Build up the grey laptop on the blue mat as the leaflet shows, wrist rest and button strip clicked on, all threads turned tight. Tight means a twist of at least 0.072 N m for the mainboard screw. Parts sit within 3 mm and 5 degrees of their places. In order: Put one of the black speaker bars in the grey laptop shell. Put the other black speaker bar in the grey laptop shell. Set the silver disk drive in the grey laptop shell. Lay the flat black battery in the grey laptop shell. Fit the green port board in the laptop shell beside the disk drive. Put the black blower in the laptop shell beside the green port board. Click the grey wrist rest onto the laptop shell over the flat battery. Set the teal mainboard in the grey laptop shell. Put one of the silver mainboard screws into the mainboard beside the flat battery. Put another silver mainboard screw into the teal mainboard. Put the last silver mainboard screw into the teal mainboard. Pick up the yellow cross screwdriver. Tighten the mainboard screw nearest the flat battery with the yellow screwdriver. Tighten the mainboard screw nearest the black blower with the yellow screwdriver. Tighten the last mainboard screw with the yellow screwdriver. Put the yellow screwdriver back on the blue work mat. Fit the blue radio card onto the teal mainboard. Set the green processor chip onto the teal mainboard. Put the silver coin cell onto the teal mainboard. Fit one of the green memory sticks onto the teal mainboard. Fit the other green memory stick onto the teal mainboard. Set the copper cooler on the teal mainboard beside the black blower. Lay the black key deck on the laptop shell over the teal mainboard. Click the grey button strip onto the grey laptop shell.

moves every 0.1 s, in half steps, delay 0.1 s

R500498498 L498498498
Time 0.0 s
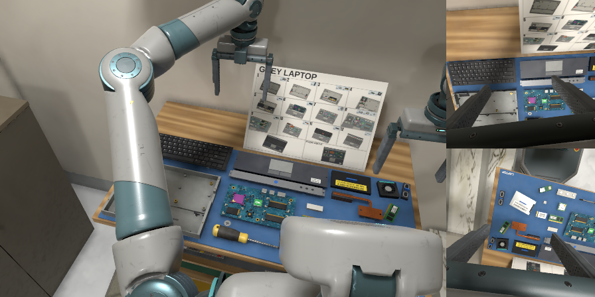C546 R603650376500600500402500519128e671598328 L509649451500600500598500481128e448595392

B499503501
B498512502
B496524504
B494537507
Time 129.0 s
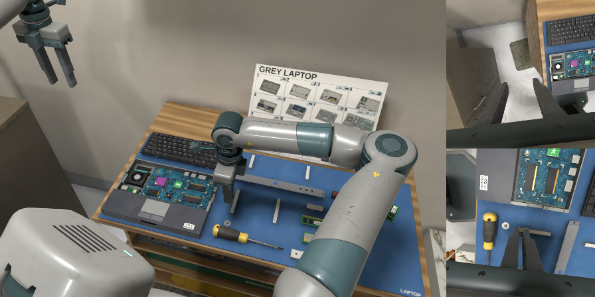C546 R497699396500600499527501596008e578626364 L383637449500600500596499473051e348594375

R375508583
R376508585
R376508585
R376508585
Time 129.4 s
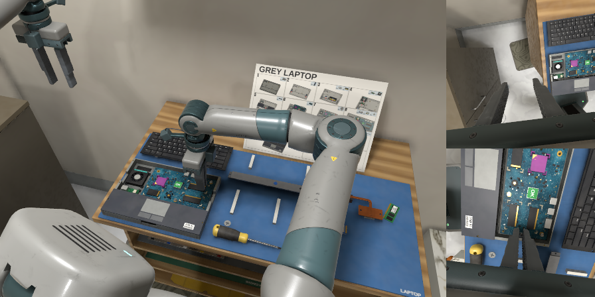C546 R477701409501600499527501596008e558626377 L383637449500600500596499473051e348594375

R375508583
R376508585
R381508581
R389508576
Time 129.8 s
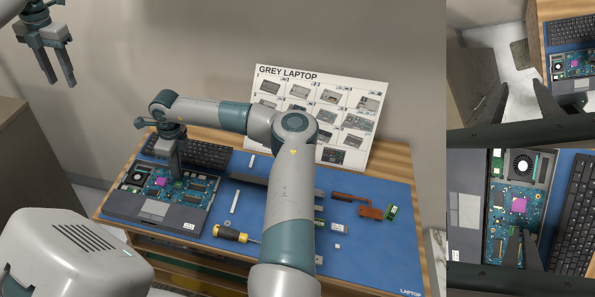C546 R457703422500600499527501596008e536629385 L383637449501600500596499473051e348594375

R413506560
R438502545
R466500525
hold
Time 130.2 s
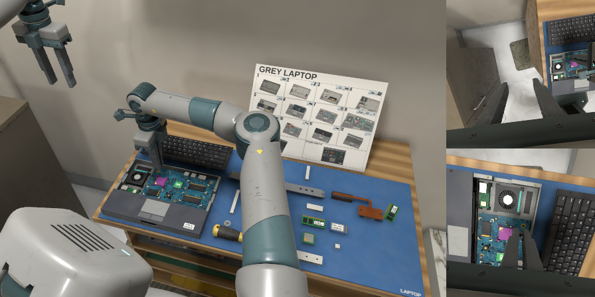C546 R442704431500600499527501596008e516631387 L382637449501600500596499473051e348594375

hold
R502498499501502502500
hold
hold
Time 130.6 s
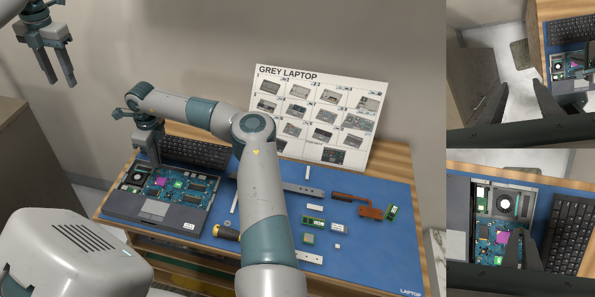C546 R441704432500600500527500596008e513632387 L383637449501600500596499473051e348594375

hold
R503514498
R504530499
R504540499
R503536501
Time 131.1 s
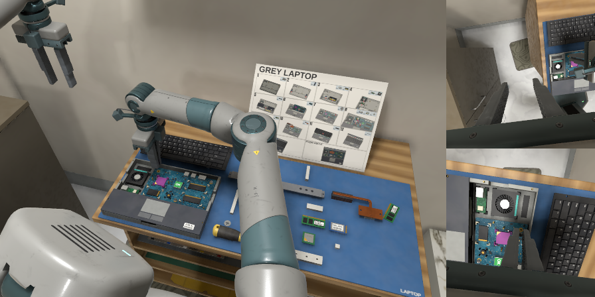C546 R441706432500600500528500596008e514633387 L383637449501600500596499473051e348594375

R502528499502498499500
R501520497
R501512497
R501506497500500500500
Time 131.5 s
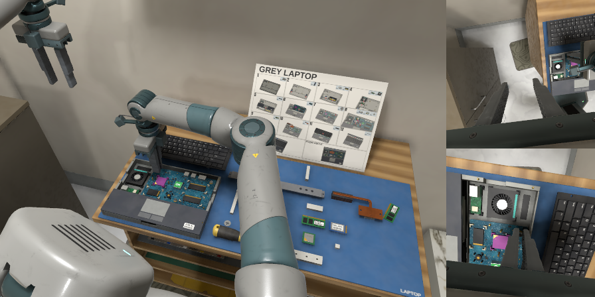C546 R441712433500600500527500596008e513636388 L383637449501600500596499473051e348594375

hold
hold
R501498497500500500510
R501498497500500500505
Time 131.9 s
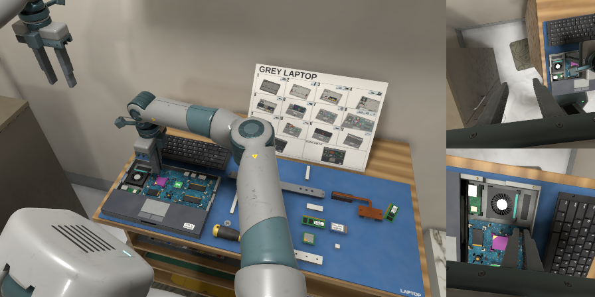C546 R441712433500600500527500596008e513636388 L383637449501600500596499473051e348594375

hold
R502498499
R503494498
R503468498
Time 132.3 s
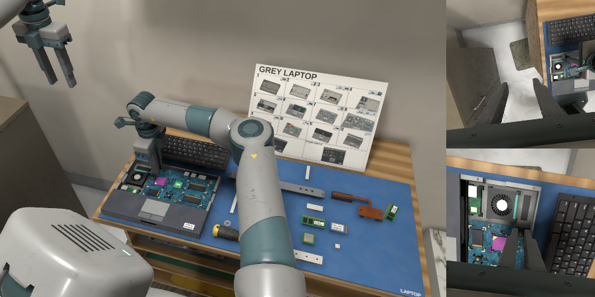C546 R441712433501600500527500596013e513636388 L383637449501600500596499473051e348594375

R505438494
R519414482
R540410463e550440492
R569434441
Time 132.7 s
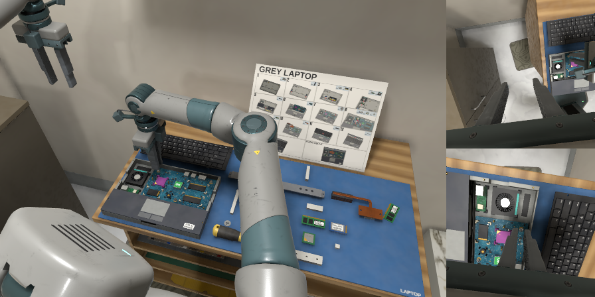C546 R442703432500600500527500596013e514632387 L383637449501600500596499473051e348594375

R589466422500500500509
R603494410
R608506407
R610510406
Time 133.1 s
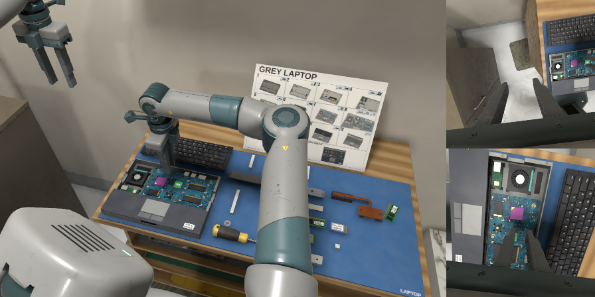C546 R456698420500600501527499596022e530625385 L383637449501600500596499473051e348594375

R610512403
R610512403
R609512401497502499500
R609512404
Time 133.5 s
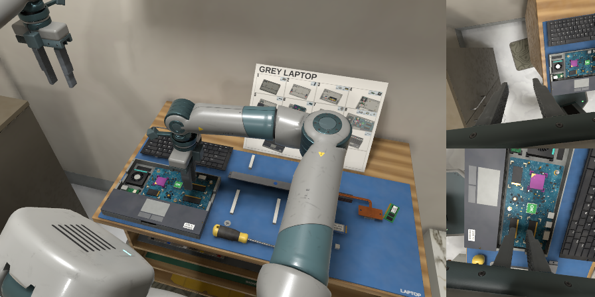C546 R473699406500600501527499596022e551625380 L383637449501600500596499473051e348594375

R609512404
R609512404e610504434
R609512404
R609510404
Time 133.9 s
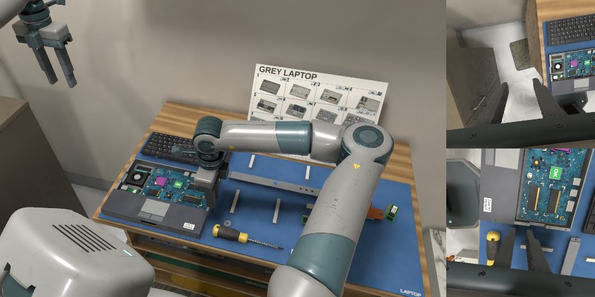C546 R490701392500600501528499596022e569626371 L383637449501600500596499473051e348594375

R609510404
R607510405
R600510410
R583510426
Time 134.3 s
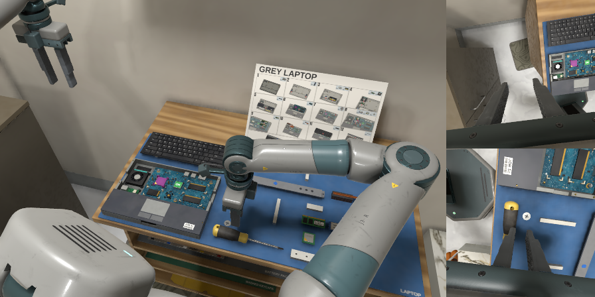C546 R507703377500600501528499596022e587627357 L383637449501600500596499473051e348594375

R561506444
R535504466
hold
hold
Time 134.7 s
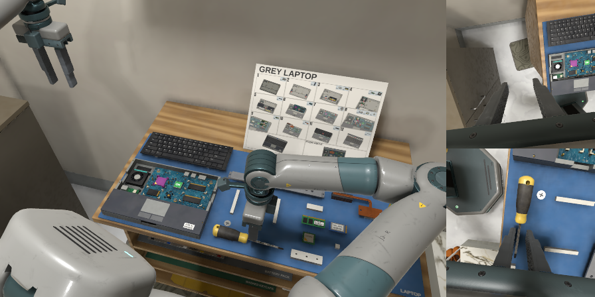C546 R517704369500600501528499596022e598630346 L383636449500600500596499473051e348594375

hold
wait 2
R501514497e503504501
R499528496e504512502
R499540496e501520504
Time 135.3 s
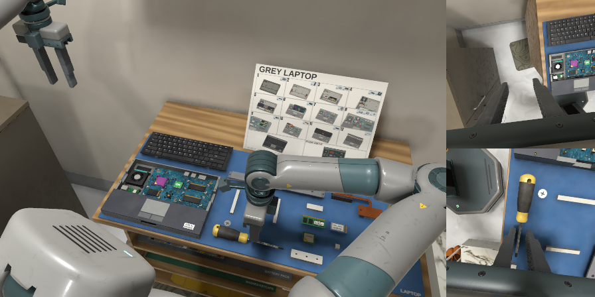C546 R517705368500600500528500596022e598630345 L383637449500600500596499473051e348594375

R499542498e503526505
R499542498e499526506
R499536498
R499526498
